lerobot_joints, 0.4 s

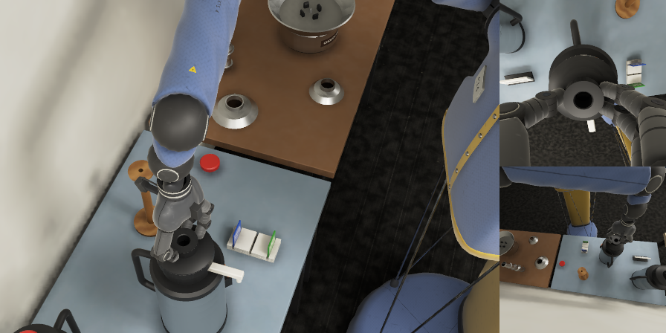R joints 104 2 -102 93 -78 13 -62, 699 195 337, 0 0 -100, -46 -89 0, 44, tips 0 -35 176, 15 32 177, -15 33 177. Torso joints 756. Base. Camera 516 873 1500, 5 -60 -80, -100 -8 0
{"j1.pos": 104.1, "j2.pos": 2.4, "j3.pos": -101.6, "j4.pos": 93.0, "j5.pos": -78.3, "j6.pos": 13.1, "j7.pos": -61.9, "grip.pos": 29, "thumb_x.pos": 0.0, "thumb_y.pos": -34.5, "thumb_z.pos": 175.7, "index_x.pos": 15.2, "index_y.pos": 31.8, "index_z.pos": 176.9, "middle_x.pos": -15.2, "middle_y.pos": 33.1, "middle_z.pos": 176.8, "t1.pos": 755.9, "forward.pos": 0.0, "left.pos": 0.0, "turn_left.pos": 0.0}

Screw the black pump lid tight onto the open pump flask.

{"j1.pos": 103.2, "j2.pos": 2.6, "j3.pos": -101.0, "j4.pos": 93.0, "j5.pos": -79.0, "j6.pos": 12.4, "j7.pos": -19.0, "grip.pos": 19, "thumb_x.pos": 0.0, "thumb_y.pos": 3.0, "thumb_z.pos": 160.7, "index_x.pos": 15.2, "index_y.pos": 5.8, "index_z.pos": 168.8, "middle_x.pos": -15.2, "middle_y.pos": 3.0, "middle_z.pos": 167.6, "t1.pos": 756.3, "forward.pos": 0.0, "left.pos": 0.0, "turn_left.pos": 0.0}
